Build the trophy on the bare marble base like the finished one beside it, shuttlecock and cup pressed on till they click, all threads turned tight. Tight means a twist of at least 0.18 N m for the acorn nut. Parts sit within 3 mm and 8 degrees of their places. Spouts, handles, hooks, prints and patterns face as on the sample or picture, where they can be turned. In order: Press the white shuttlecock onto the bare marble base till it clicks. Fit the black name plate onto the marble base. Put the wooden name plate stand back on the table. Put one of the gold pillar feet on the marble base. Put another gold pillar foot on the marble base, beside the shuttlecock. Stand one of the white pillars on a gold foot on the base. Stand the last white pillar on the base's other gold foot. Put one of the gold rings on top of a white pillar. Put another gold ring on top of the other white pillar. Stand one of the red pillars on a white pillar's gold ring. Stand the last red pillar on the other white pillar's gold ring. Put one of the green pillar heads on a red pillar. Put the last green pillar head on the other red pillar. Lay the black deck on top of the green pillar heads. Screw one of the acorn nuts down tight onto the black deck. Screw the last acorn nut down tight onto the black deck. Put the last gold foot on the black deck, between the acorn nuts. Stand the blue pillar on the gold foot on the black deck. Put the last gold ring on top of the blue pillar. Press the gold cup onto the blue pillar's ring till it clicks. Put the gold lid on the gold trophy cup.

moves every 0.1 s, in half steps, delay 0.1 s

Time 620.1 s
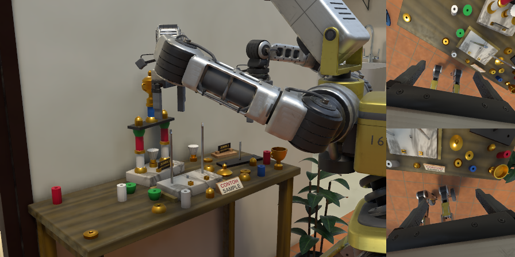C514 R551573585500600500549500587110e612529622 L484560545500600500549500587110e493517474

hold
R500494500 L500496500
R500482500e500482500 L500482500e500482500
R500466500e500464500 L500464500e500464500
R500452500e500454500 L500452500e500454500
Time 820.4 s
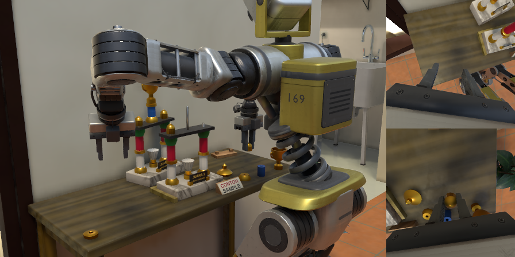C514 R550612635500600500576500565025e621539631 L447583518490591541597500523053e470511429

R446422446
R443426445
R443426445
R442428444e430476512
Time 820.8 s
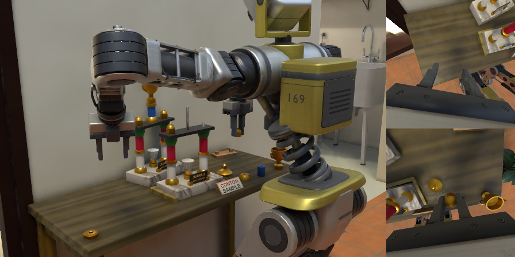C514 R539595624500600500576500565025e612537634 L447583518490591541597500523053e470511429

R441432442
R438436440
R435440439
R431446437
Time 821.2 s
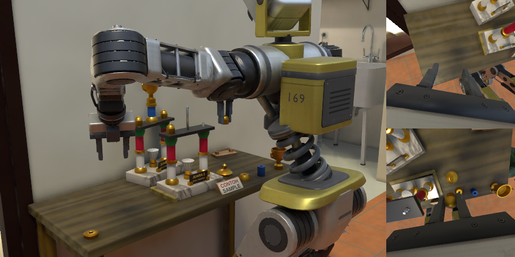C514 R527582613500600500576500565025e596532636 L447583518490591541597500523053e470511429

R431454437
R437470442
R448488452e436484483
R465506470e462494488
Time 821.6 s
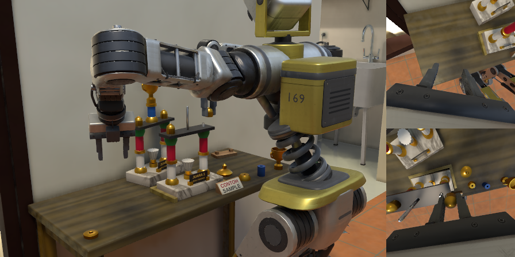C514 R512572599500600500576500565025e576528633 L447583518490591541597500523053e470511429

R482516483
R494514494
hold
hold
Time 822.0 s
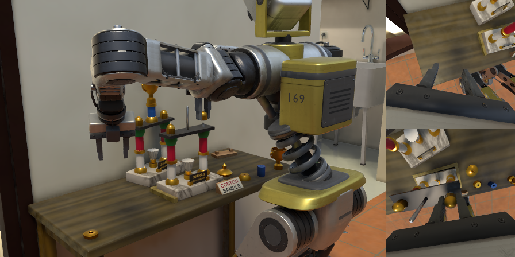C514 R508575595500600500576500565025e570528631 L447583518490591541597500523053e470511429

R500500500
hold
R500506500
R500512500
R500514500
R500512500
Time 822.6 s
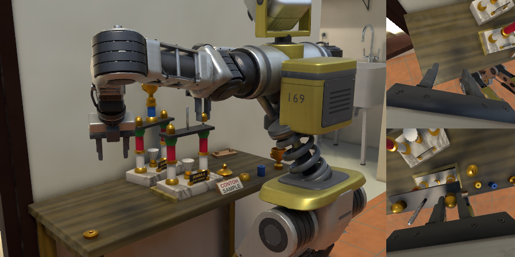C514 R508576595500600500576500565025e570529631 L447583518490591541597500523053e470511429

R500512500
R500512500
R500508500
R500504500
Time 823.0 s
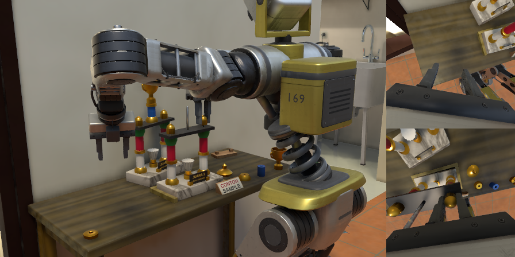C514 R508579595500600500576500565025e570530631 L447583518490591541597500523053e470511429

R498502501
hold
hold
R500502500500540500500
R500502500500580500500
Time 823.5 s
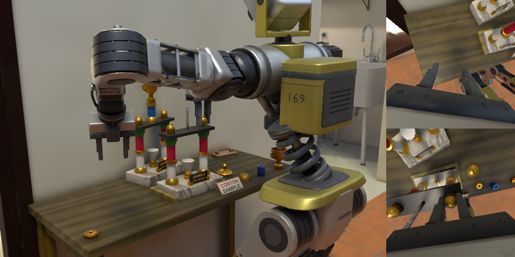C514 R508579595500600500578500563025e570530631 L447583518490591541597500523053e470511429

R500502500500596500500
R498502501500598500500
R498502501500598500500e500500500
R498502501500598500500
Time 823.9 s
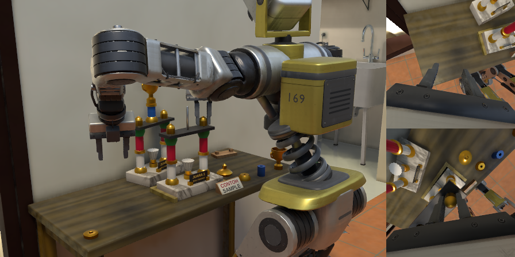C514 R508579595500600500600500498025e570531631 L447583518490591541597500523053e470511429

R498502501500594500500
R498504501500586500514
R498504501500558500500
R500502500500526500500
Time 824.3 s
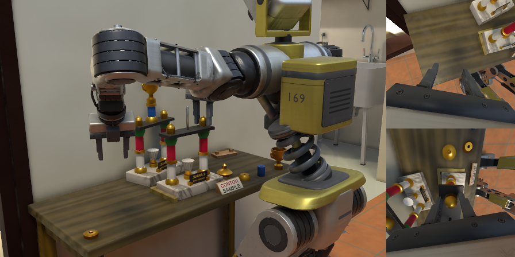C514 R508580596500600500578500438039e570532631 L447583518490591541597500523053e470511429

hold
hold
R500500500500500500500
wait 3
R500500500500454500500e497492499
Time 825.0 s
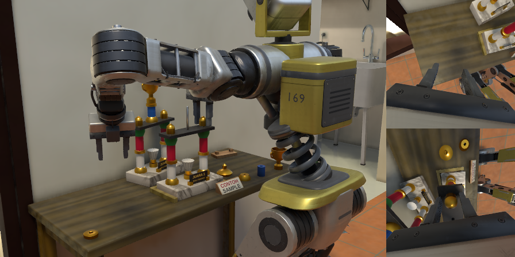C514 R508580595500600500574500433039e570532631 L447583518490591541597500523053e470511429

R500500500500408500500
R500500500500390500500
R500498500500390500500
R500500500500388500500
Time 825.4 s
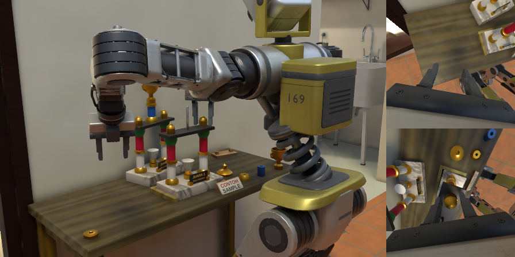C514 R508580595500600500595500470039e570531631 L447583518490591541597500523053e470511429

R500500500500388500500e500494500
R500500500500388500500
R500500500500388500500
R500500500500388500500
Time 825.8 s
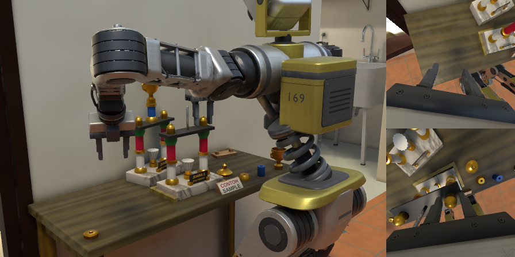C514 R508579595500600500581500558039e571531631 L447583518490591541597500523053e470511429

R500498500500388500500e497490499
R500500500500388500500
R500500500500388500500
R500500500500388500500
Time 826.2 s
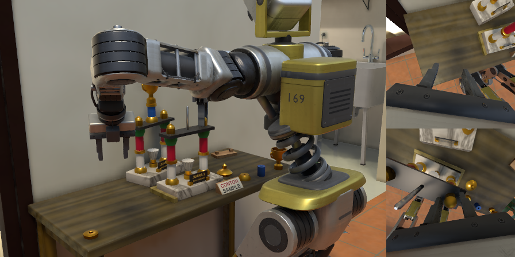C514 R508579595500600500513500599039e571530631 L447583518490591541597500523053e470511429

R500500500500388500500
R500500500502388499500
R500500500502390499500e497494499
R500500500500390500500
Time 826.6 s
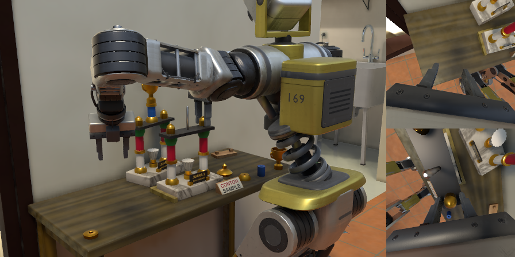C514 R508579595500600500436500577039e570530631 L447583518490591541597500523053e470511429

R500500500500388500500
R500500500500388500500
R500500500500388500500
R500500500500388500500e500496500
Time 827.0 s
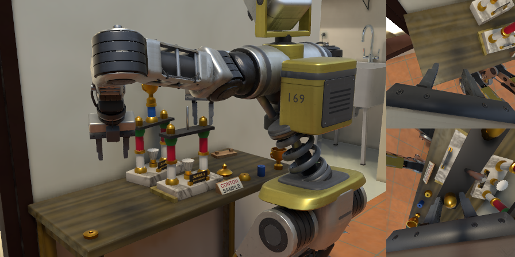C514 R508579595500600500400500506039e570530631 L447583518490591541597500523053e470511429

R500500500500388500500
R500498500500388500500
R500500500500388500500
R500500500500388500500e500496500
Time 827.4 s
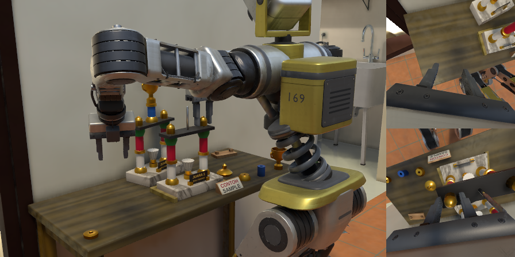C514 R508579595500600500428500430039e570529631 L447583518490591541597500523053e470511429

R500500500500390500500
R500500500500392500500
R500500500500400500461
R500500500500434500500
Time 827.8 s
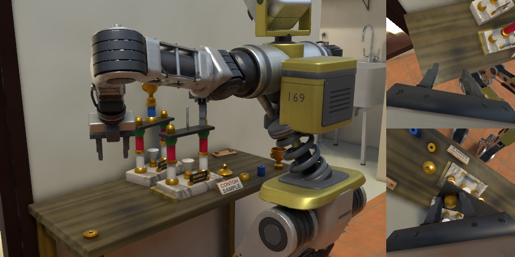C514 R508579595500600500501500400039e570529631 L447583518490591541597500523053e470511429

R500500500500472500500
hold
hold
R500500500500546500500e497494499
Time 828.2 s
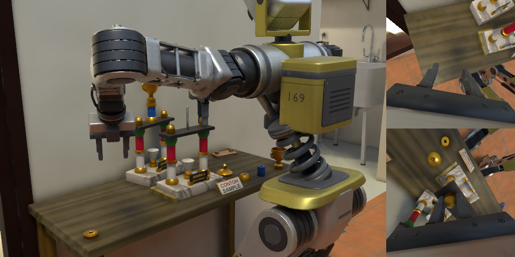C514 R508579595500600500531500405026e570529631 L447583518490591541597500523053e470511429

R500500500500590500500
R500500500500610500500
R500500500500612500500
R500500500500612500500
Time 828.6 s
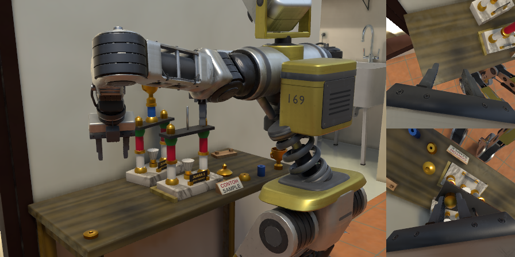C514 R508579595500600500479500402025e570529631 L447583518490591541597500523053e470512429

R500500500500612500500e500496500
R500500500500612500500
R500500500500612500500
R500500500500612500500
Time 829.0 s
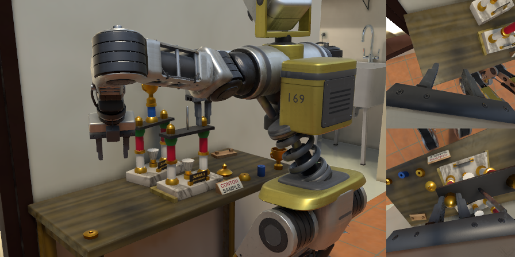C514 R508579595500600500414500449025e570529631 L447583518490591541597500523053e470511429

R500500500500612500500
R500500500500612500500e500498500
R500500500500612500500
R500500500500612500500
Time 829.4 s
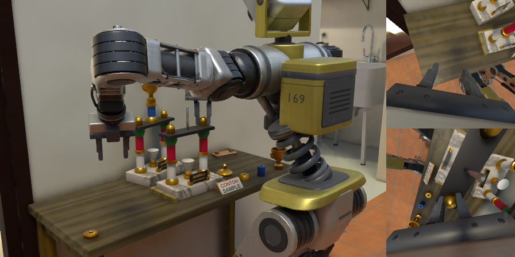C514 R508579595500600500404500528025e570530631 L447583518490591541597500523053e470511429

R500500500500612500500
R500500500500612500500e500498500
R500500500500612500500
R500500500500612500500
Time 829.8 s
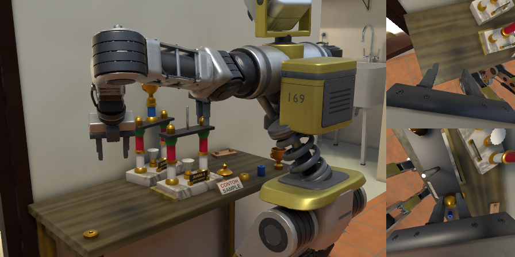C514 R508579595500600500447500585025e571530631 L447583518490591541597500523053e470511429

R500500500500612500500
R500500500500612500500e500498500
R500500500500612500500
R500500500500612500500
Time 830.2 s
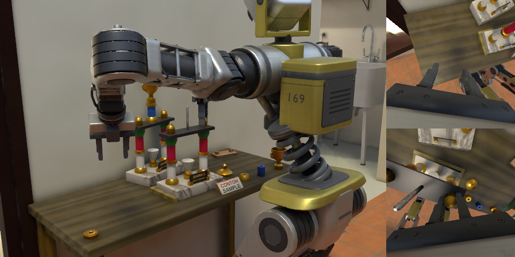C514 R508579595500600500535500594025e571530631 L447583518490591541597500523053e470511429

R500500500500612500500
R500500500500612500500
R500500500500612500500e497494499
R500500500500612500500
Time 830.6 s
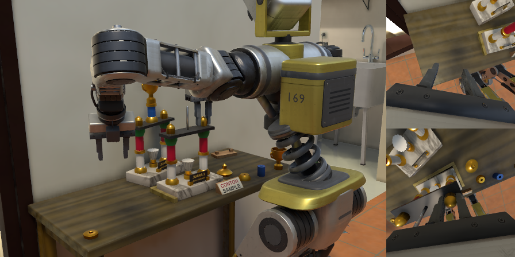C514 R508579595500600500593500538025e571531631 L447583518490591541597500523053e470511429

R500500500500610500500
R500500500500608500500
R500500500500600500514
R500500500500566500500
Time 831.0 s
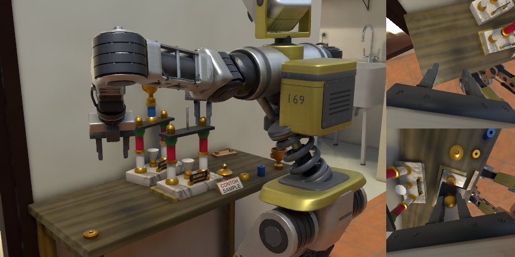C514 R508580595500600500591500459025e570531631 L447583518490591541597500523053e470512429

R500500500500528500500
R500500500500508500500
hold
hold
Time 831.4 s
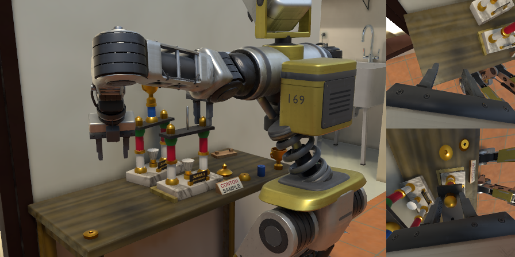C514 R508580595500600500574500433039e570532631 L447583518490591541597500523053e470512429

hold
hold
R500500500500454500500
R500500500500408500500
R500500500500390500500e500492500
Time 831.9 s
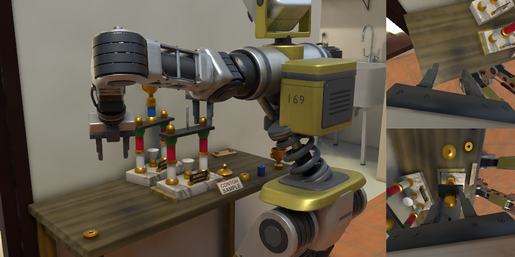C514 R508580595500600500582500443040e570532631 L447583518490591541597500523053e470512429

R500500500500388500500
R500500500500388500500
R500500500500388500500
R500498500500388500500
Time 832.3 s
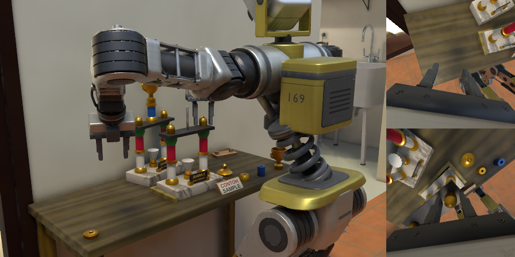C514 R508580595500600500598500521040e571531631 L447583518490591541597500523053e470511429

R500500500500388500500
R500500500500388500500e497492499
R500500500500388500500
R500500500502390499500
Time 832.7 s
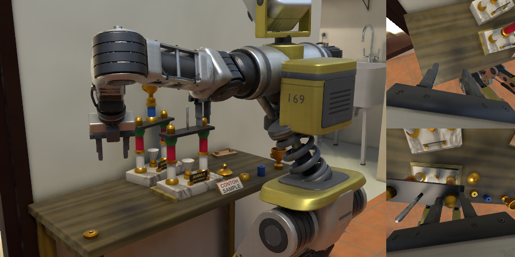C514 R508579595500600500542500591040e571531631 L447583518490591541597500523053e470511429

R500500500500390500500
R500500500500388500500
R501500502500388500500e500490500
R500500500500388500500
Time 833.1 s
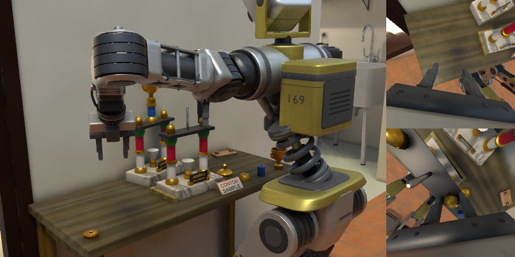C514 R508579595500600500463500593040e571531631 L447583518490591541597500523053e470512429

R500500500500388500500
R500500500500388500500
R500500500500388500500
R500500500500388500500
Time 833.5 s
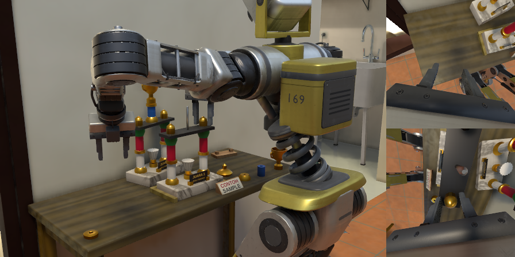C514 R508579595500600500407500536040e571530631 L447583518490591541597500523053e470511429

R500500500500388500500e500494500
R500500500500388500500
R500500500500388500500
R500500500500388500500
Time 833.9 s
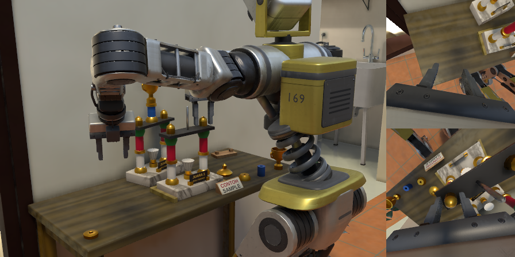C514 R508579595500600500410500455040e570529631 L447583518490591541597500523053e470511429

R500500500501388502500
R500500500500388500500e504494502
R500500500500390500500
R498500501500392500500
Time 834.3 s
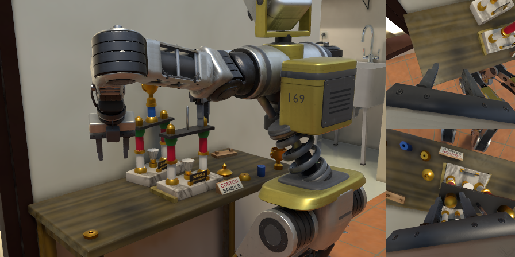C514 R508579595500600500462500407040e570529631 L447583518490591541597500523053e470511429

R500500500500402500460
R500500500500436500500
R500500500500470500500
hold
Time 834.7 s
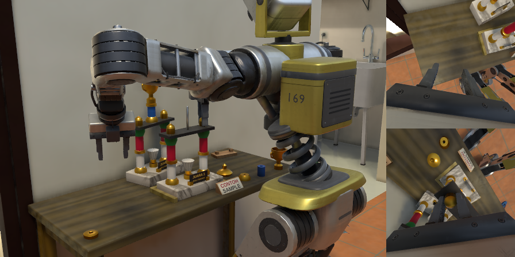C514 R508579595500600500529500404025e570529631 L447583518490591541597500523053e470511429

hold
hold
hold
R500500500500546500500
R500500500500592500500e500498500
